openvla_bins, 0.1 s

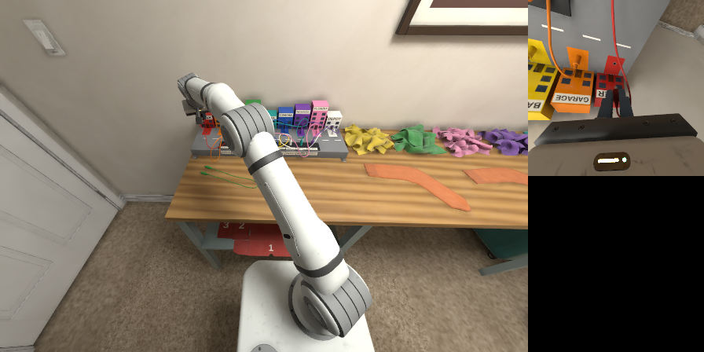R -291 -276 824, -18 14 97, -95 25 -21, 11. Base. Camera 578, 0 -65 -76

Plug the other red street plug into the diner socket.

130 131 134 128 128 128 0 128 128 128
